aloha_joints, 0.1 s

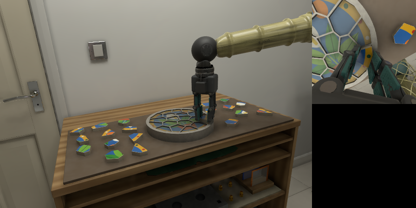R joints 97 8 81 86 98 82 -63, 730 198 69, 0 0 -100, -65 -76 0, 32. Torso joints 633. Base. Camera 69 472 343, 94 -14 -30, -17 -98 -7
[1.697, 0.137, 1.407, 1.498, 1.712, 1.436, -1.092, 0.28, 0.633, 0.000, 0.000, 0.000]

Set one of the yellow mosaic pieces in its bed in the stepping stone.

[1.693, 0.137, 1.403, 1.498, 1.708, 1.431, -1.092, 0.21, 0.633, 0.000, 0.000, 0.000]
